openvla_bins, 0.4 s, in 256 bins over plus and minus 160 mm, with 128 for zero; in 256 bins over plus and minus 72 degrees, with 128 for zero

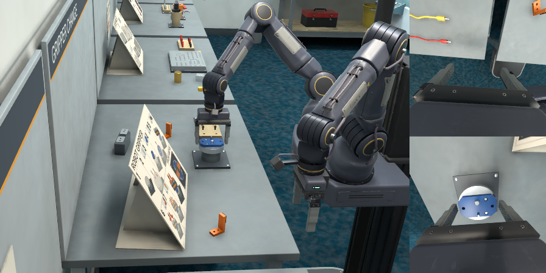R 26 14 1898, -5 90 44, -99 0 -12, 97. L 244 188 1281, -5 90 43, -11 -44 89, 110. Base. Camera 921, 5 -90 -43

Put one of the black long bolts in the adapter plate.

129 114 123 128 130 129 224 128 128 128 128 128 128 255 128 128 128
